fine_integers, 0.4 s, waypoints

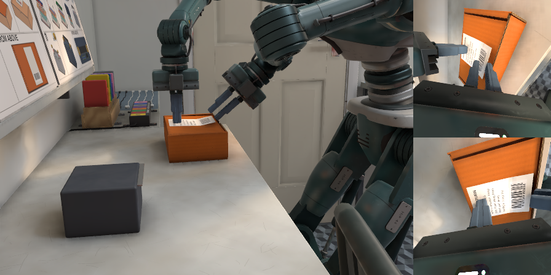R 506 -30 78, 0 0 -100, -100 4 0, 0. L 408 -25 87, 76 -4 -65, -65 3 -76, 14. Base. Camera 612 1005 302, -17 -95 -26, -98 18 -3
50644,-3047,7755,21764,-22631,53,0,40792,-2530,8722,-16740,17532,-8122,1416,0,0,0

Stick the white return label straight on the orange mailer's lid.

50634,-3042,7483,21760,-22614,20,0,39685,1090,10403,-18413,19176,-6541,5016,-41,-22,1
